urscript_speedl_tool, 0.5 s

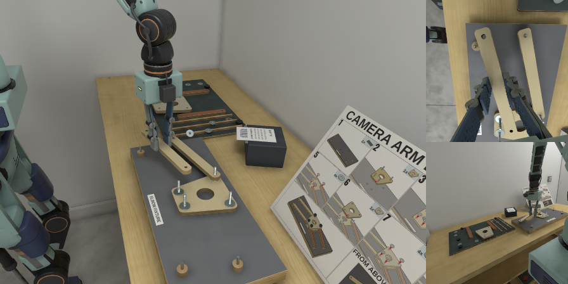R -113 429 678, -1 100 0, 80 1 60, 24. Base. Camera 541, 3 53 85, 100 -5 0

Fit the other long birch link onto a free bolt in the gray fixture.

speedl(in_tool([-0.017, -0.041, 0.004, 0.00, 0.00, -0.02]), a=5)
rq_move(227)
set_base([0.000, 0.000, 0.000])
